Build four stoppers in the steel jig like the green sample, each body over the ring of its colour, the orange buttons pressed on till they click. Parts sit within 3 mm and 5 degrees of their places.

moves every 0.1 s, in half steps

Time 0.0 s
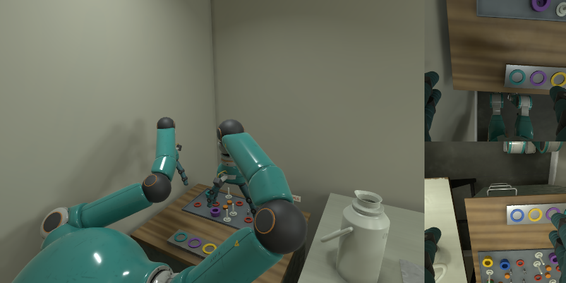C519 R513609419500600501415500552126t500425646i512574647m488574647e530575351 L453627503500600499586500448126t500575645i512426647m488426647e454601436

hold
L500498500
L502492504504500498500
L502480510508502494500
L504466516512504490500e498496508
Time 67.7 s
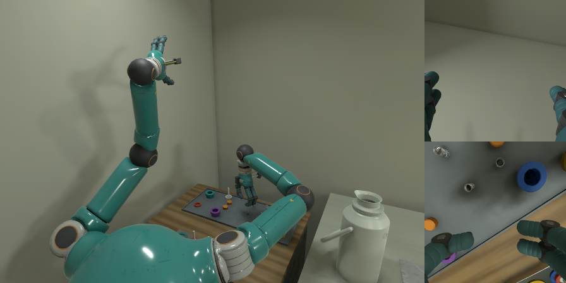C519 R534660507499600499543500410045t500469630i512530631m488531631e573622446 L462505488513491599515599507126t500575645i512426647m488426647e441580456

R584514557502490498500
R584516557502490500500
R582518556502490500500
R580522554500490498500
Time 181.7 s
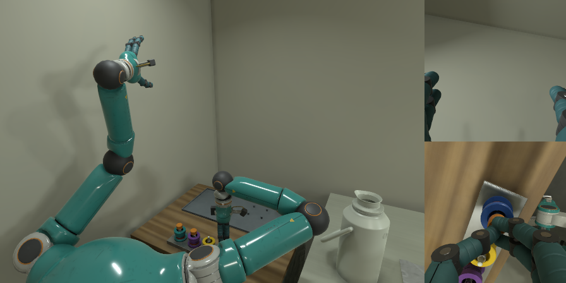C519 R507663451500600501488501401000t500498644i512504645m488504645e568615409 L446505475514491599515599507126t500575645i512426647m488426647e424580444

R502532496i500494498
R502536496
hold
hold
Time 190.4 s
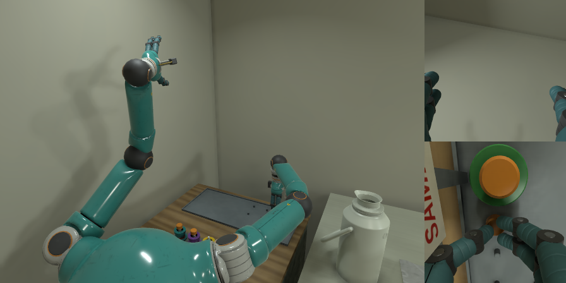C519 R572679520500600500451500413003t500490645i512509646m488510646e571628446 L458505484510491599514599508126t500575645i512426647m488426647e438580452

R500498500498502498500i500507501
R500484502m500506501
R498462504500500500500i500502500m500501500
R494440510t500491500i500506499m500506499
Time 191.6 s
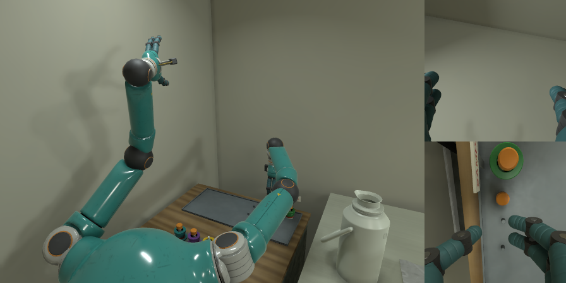C519 R569661526501600500451500413031t500475645i512523646m488523646e561620454 L458505484510491599514599508126t500575645i512426647m488426647e438580452

B500502497
B499507488
B498510481
B498509484
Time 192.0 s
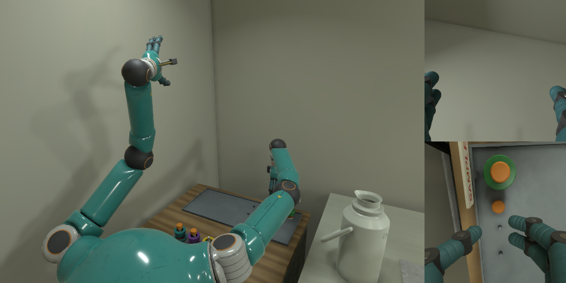C519 R571661521501600500448500415031t500475645i512523646m488523646e562620451 L460505483513491599515599507126t500575645i512426647m488426647e438580452

hold
hold
hold
hold
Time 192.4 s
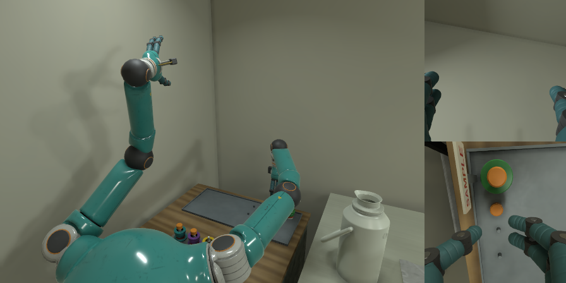C519 R572661521500600500447500415031t500475645i512523646m488523646e561620449 L460505483514491599515599507126t500575645i512426647m488426647e438580452

hold
hold
hold
R502534500
R502568500
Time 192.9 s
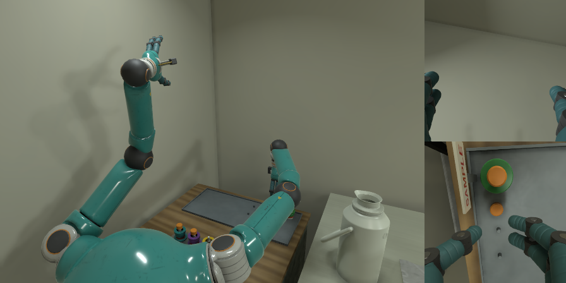C519 R572663521501600500447500415031t500475645i512523646m488523646e562621449 L460505483514491599515599507126t500575645i512426647m488426647e438580452

R502584500500500502500
R502578500t500504500i500496500m500496500
R500562498t500505500m500495500
R500546498i500496500
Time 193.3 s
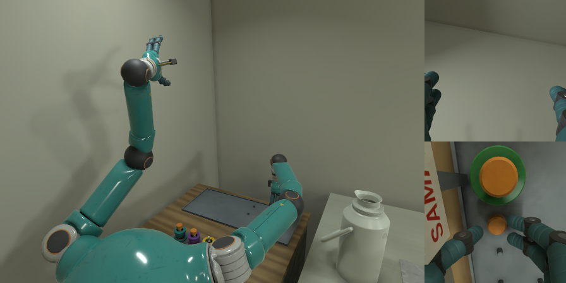C519 R572679521500600499447500415026t500478645i512521646m488521646e565629447 L460505483514491599515599507126t500575645i512426647m488426647e438580452

R500524500t500505500i500496500m500495500
Rt500505500i500496500m500495500
Rt500502500i500496500m500495500
Ri500499500m500499500
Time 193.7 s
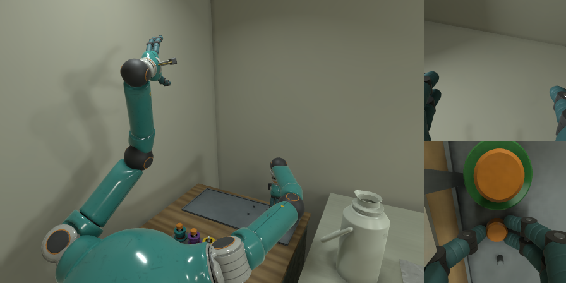C519 R572682521500600500447500415019t500481646i512518647m488517647e565630447 L460505483514491599515599507126t500575645i512426647m488426647e438580452

Rt500506497i500497498m500496498
Rt500511496i500494498m500494497
Rt500512496i500493498m500492497
Rt500510496i500492498
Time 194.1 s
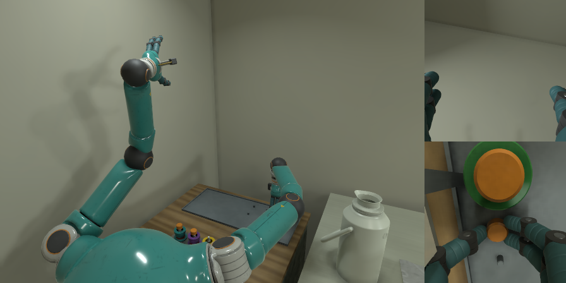C519 R572683521500600500447500415018t500483645i512518646m488517646e565630447 L460505483514491599515599507126t500575645i512426647m488426647e438580452

R498498498m500491497
R490484492
R477466481
R453460465
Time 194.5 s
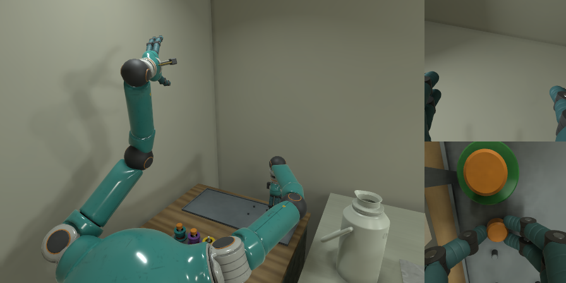C519 R570680520500600500447500415017t500483645i512517646m488517646e567629445 L460505483514491599515599507126t500575645i512426647m488426647e438580452

R432464446
R420468436
R416470433
R414472433
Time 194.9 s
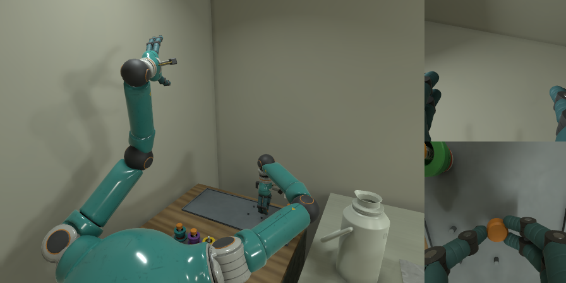C519 R553672507501600500447501415017t500483645i512517646m488517646e574626436 L460505483514491599515599507126t500575645i512426647m488426647e438580452

R412472433
R414474433
R416474433
R414474431
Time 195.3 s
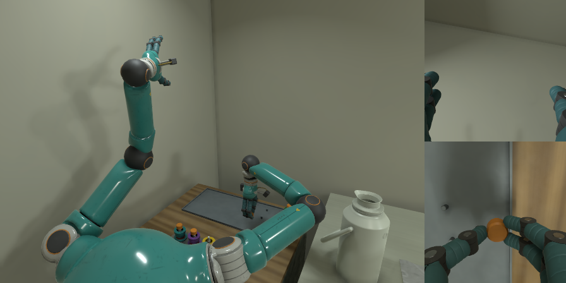C519 R537667494501600500447501415017t500483645i512517646m488517646e576623432 L460505483514491599515599507126t500575645i512426647m488426647e438580452

R412474433e496484506
R412476435e490484514
R412478433
R412478433
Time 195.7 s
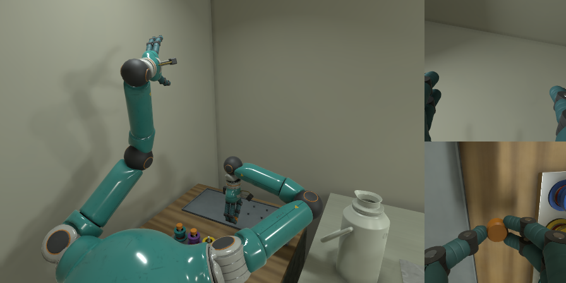C519 R516661478501600500447501415017t500483645i512517646m488517646e574620435 L460505483514491599515599507126t500575645i512426647m488426647e438580452

R414480433
R416482435
R424484442
R439492454
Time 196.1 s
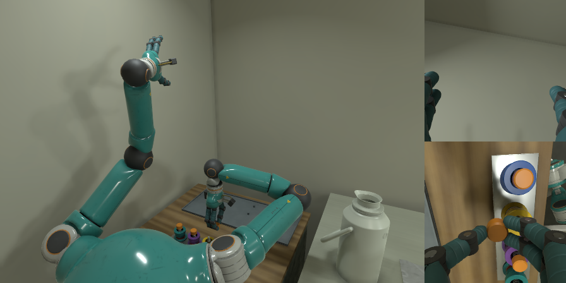C519 R498657465501600500447501415017t500483645i512517646m488517646e567618443 L460505483514491599515599507126t500575645i512426647m488426647e438580452

R455498467
R477500481
hold
hold
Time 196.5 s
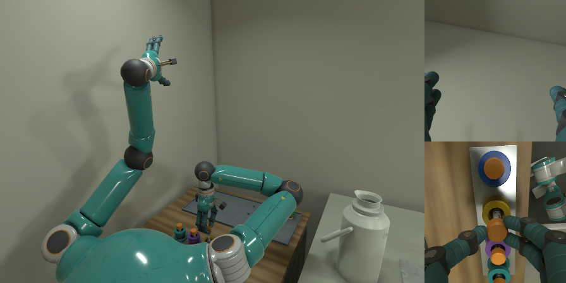C519 R492657460500600500447500415017t500483645i512517646m488517646e563617447 L460505483514491599515599507126t500575645i512426647m488426647e438580452

hold
R498512502500498502500
R496524502
R498528502
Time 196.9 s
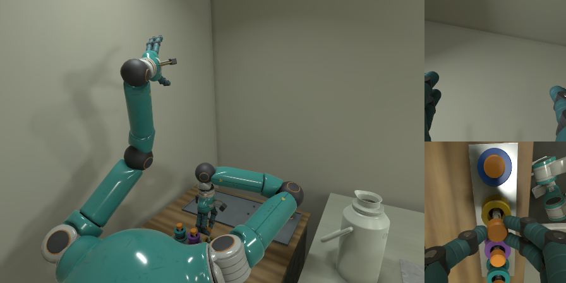C519 R491659460499600500448500415017t500483645i512517646m488517646e563619447 L460505483514491599515599507126t500575645i512426647m488426647e438580452

R500526502
R500520500
R500516500
R500516500
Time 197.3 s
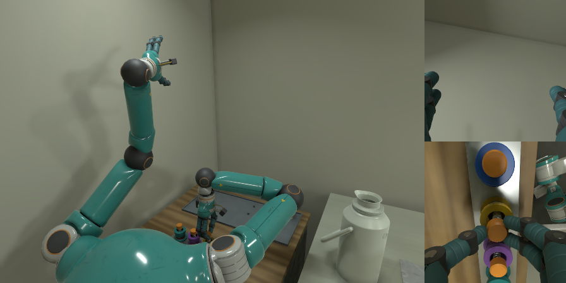C519 R491663460499600500448500415017t500483645i512517646m488517646e564622447 L460505483514491599515599507126t500575645i512426647m488426647e438580452

R500518500t500507498i500494498m500493498
Rt500502499i500498499m500498499
R500500500t500499500i500501500m500501500
Rt500498500i500502500m500502500
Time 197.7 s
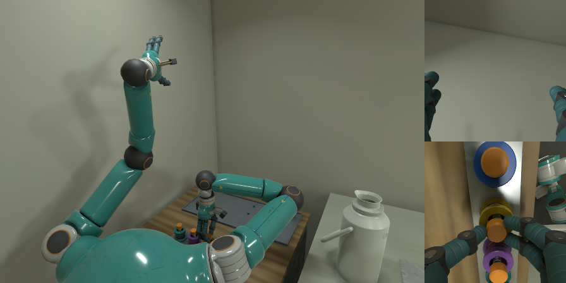C519 R491666460499600500448500414019t500482645i512518646m488518646e564623447 L460505483514491599515599507126t500575645i512426647m488426647e438580452

R500496500t500497500i500504500m500504500e498488498
R500488500e500488498
R500480500t500504500i500496500m500496500e496486500
R500478500t500504500i500496500m500495500
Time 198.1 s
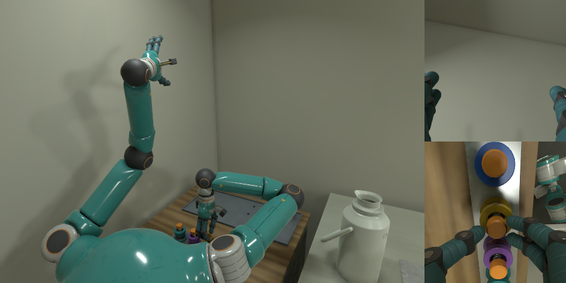C519 R491664460499600500448500415025t500479645i512521646m488521646e564621447 L460505483514491599515599507126t500575645i512426647m488426647e438580452

R500480500t500504500i500496500
R500488498t500504500i500495500m500495500
R500494498t500504500m500495500
R500498500t500504500i500495500m500495500
